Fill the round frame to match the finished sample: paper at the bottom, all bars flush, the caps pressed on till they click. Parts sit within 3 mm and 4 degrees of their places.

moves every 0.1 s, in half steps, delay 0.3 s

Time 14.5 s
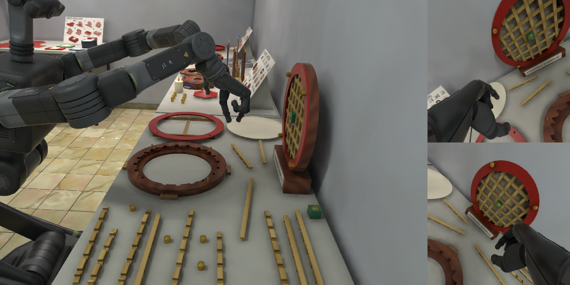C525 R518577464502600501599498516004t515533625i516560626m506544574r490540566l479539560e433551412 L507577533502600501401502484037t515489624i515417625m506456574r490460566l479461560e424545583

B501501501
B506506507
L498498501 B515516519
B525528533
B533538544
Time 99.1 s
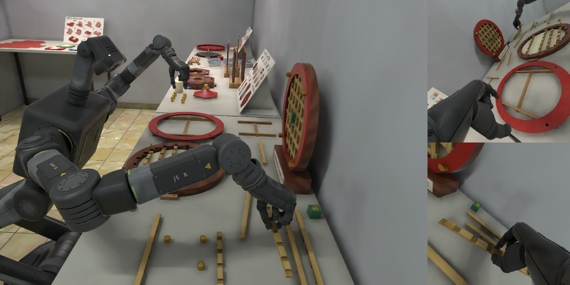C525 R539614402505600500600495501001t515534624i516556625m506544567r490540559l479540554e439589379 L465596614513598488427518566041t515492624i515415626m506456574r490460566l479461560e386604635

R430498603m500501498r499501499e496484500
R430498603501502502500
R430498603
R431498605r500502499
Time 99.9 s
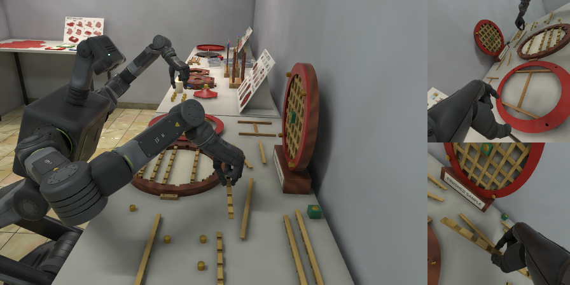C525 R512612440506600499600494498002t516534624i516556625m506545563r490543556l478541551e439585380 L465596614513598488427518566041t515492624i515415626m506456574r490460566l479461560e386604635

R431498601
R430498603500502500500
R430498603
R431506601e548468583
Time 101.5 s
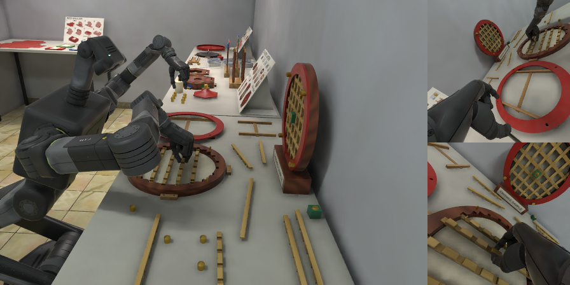C525 R480625488505600499600495496002t516534624i516556625m506545563r490543556l478541551e460578410 L465596614513598488427518566041t515492624i515415626m506456574r490460566l479461560e386604635

hold
hold
Rl501499501
hold
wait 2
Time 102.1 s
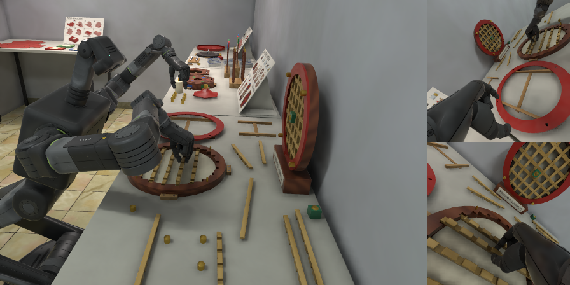C525 R480624488505600499600495496002t516534624i516556625m506545563r490543556l479540552e460577410 L465596614513598488427518566041t515492624i515415626m506456574r490460566l479461560e386604635

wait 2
R497496499
R495492498497500499500
R495492498496502500500
R496500500
R497506499
R496506500
hold
R498500501
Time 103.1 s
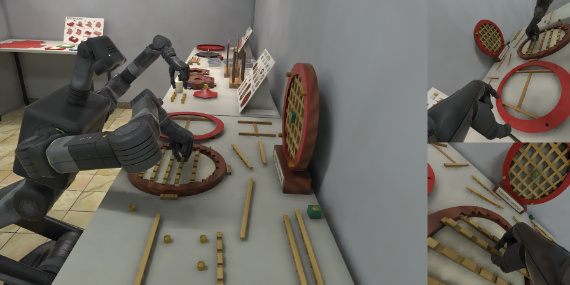C525 R480624488505600497600495495002t516534624i516556625m506545563r490543556l479540552e460577411 L465596614513598488427518566041t515492624i515415626m506456574r490460566l479461560e386604635

R502500499
R503502496
hold
R497502495
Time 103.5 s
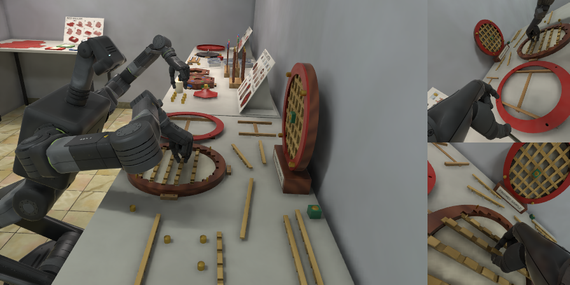C525 R479625488505600497600495495002t516534624i516556625m506545563r490543556l479540552e460577412 L465596614513598488427518566041t515492624i515415626m506456574r490460566l479461560e386604635

R496500497
R495500498
R496502500
R497504499
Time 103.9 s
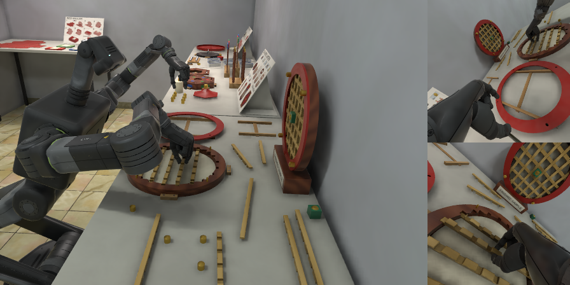C525 R480626488505600497600495495002t516534624i516556625m506545563r490543556l479540552e460578411 L465596614513598488427518566041t515492624i515415626m506456574r490460566l479461560e386604635

R497508499
R497508499
R497508499
hold
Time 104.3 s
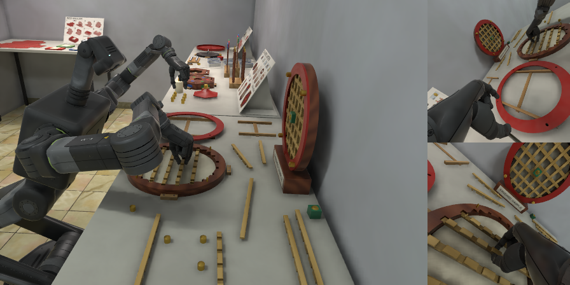C525 R480626488505600497600495495001t516534624i516557626m506545563r490543556l479540552e460578411 L465596614513598488427518566041t515492624i515415626m506456574r490460566l479461560e386604635

hold
hold
Rt501507498i501493498l500499501
Rt500502499i500497499l500500501
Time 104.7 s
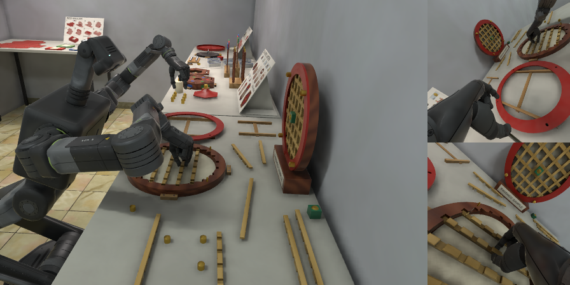C525 R480628488505600497600495495001t516534624i516557626m506545563r490543556l479540552e461579411 L465596614513598488427518566041t515492624i515415626m506456574r490460566l479461560e386604635

Rt500499500i500501500l500501500
Rt500498500i500501500l500501500
Rt500498500i500502500
R499498498t500497500
Rt500495500i499507499m500500502r500499501
Rt500492500i499510499m500499505r500498505l500500502
Rt500494500i499509500m500499504r500499504l501498503
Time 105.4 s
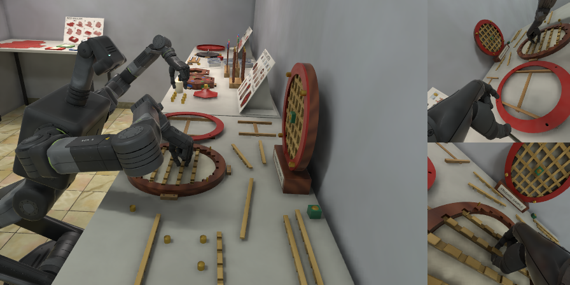C525 R480628488505600497600495495005t515532624i516559626m506545563r490544556l478540553e461579411 L465596614513598488427518566041t515492624i515415626m506456574r490460566l479461560e386604635

Rm500499507r500498507l501499505
hold
Rm500500505r500499504l500501503
Rr500500502l500500502
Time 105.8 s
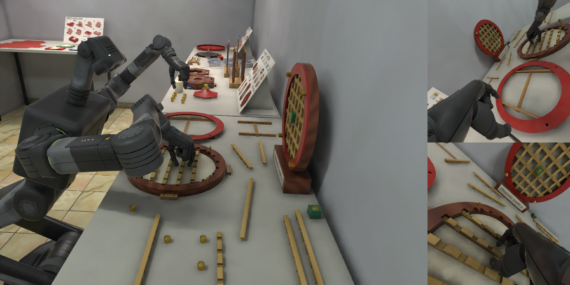C525 R480628488505600497600495495017t515525624i515569625m506543568r490542561l479539556e461579411 L465596614513598488427518566041t515492624i515415626m506456574r490460566l479461560e386604635

R497496499m500500502r500500502
R497490499
R499468498
R501444493e487468495
R506424468
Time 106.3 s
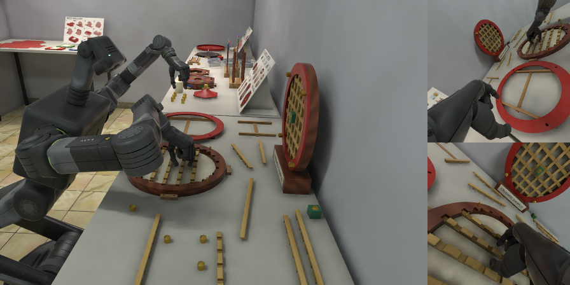C525 R480627488505600497600495495017t515524624i515570626m507543574r490540566l478539559e461579411 L465596614513598488427518566041t515492624i515415626m506456574r490460566l479461560e386604635

R514420437502498499500
R523446406
R528476386
R530496376500498500500e430534394
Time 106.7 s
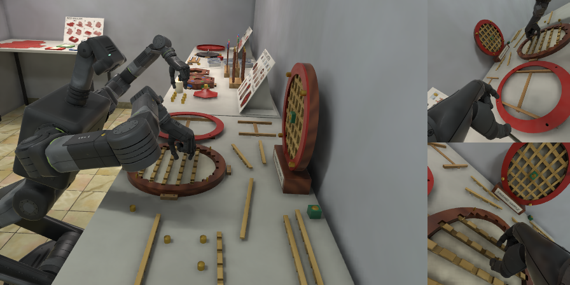C525 R481617485505600497600495495017t515524624i515570626m507543574r490540566l478539559e456573406 L465596614513598488427518566041t515492624i515415626m506456574r490460566l479461560e386603635

R532498375
R532498375500498500500
R531498373
R531500373502498499500
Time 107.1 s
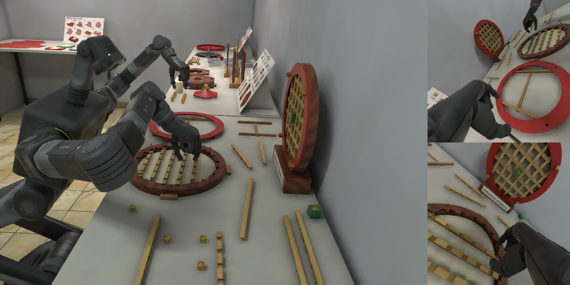C525 R487612461505600498600495497017t515524624i515570626m507543574r490540566l478539559e444579385 L465596614513598488427518566041t515492624i515415626m506456574r490460566l479461560e386603635

R530500376
R532498375502498499500e426528454
R532498375e433520464
R532498375
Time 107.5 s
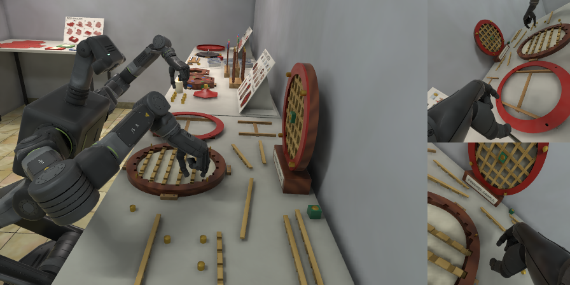C525 R493613440505600499600495498017t515524624i515570626m507543574r490540566l478539559e428587371 L465596614513598488427518566041t515492624i515415626m506456574r490460566l479461560e386603635

R530498376500498500500
R532498375
R532500375501498497500
R529510379501498497500
